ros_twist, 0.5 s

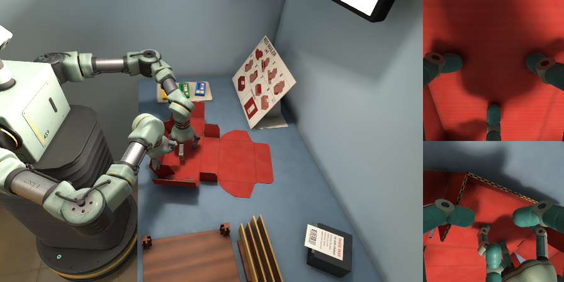R 471 -11 92, 0 33 -94, 3 94 33, 44, tips 0 -29 132, 26 15 132, -26 15 133. L 549 89 16, 0 0 -100, 88 48 0, 76, tips 0 47 146, 40 -22 145, -40 -23 145. Base. Camera 651 -631 870, 1 67 -74, 100 4 5

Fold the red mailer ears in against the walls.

right_twist: {linear: {x: 0.000, y: -0.003, z: 0.004}, angular: {x: 0.00, y: 0.00, z: 0.00}}
right_gripper: {position: 0.045}
right_thumb: {thumb_x: 0.000, thumb_y: -0.003, thumb_z: 0.001}
right_index: {index_x: 0.000, index_y: 0.000, index_z: 0.000}
right_middle: {middle_x: 0.000, middle_y: 0.000, middle_z: 0.000}
left_twist: {linear: {x: 0.000, y: 0.000, z: 0.000}, angular: {x: 0.00, y: 0.00, z: 0.00}}
left_gripper: {position: 0.080}
left_thumb: {thumb_x: 0.000, thumb_y: 0.006, thumb_z: 0.002}
left_index: {index_x: 0.010, index_y: -0.005, index_z: 0.001}
left_middle: {middle_x: -0.007, middle_y: -0.006, middle_z: 0.002}
cmd_vel: {linear: {x: 0.000, y: 0.000}, angular: {z: 0.000}}
